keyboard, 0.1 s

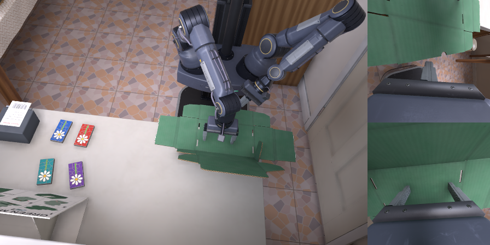R 193 1015 624, 0 100 0, -99 0 12, 100. L 293 1039 808, -60 76 -23, -79 -53 31, 0. Base. Camera 1790, 4 82 57, 100 -5 0

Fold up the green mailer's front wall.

L> d1 s1
